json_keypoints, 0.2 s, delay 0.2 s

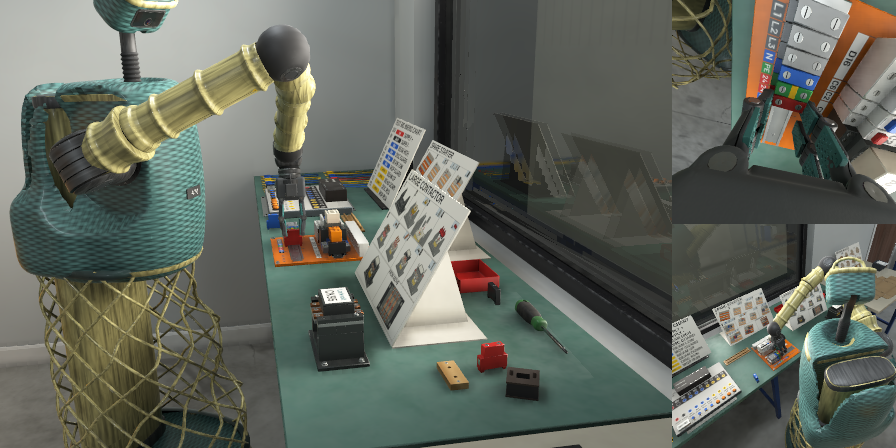R 378 211 66, 9 -17 -98, 88 48 0, 36. Base. Camera 1112 -1370 565, -34 90 -27, 94 35 -3
{"arm": {"points": [366.9, 231.7, 184.1, 353.3, 197.8, 66.4, 402.8, 224.7, 66.4]}, "base": [0.0, 0.0, 0.000]}

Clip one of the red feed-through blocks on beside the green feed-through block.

{"arm": {"points": [366.9, 231.5, 185.9, 347.2, 194.2, 68.2, 409.2, 227.9, 68.3]}}
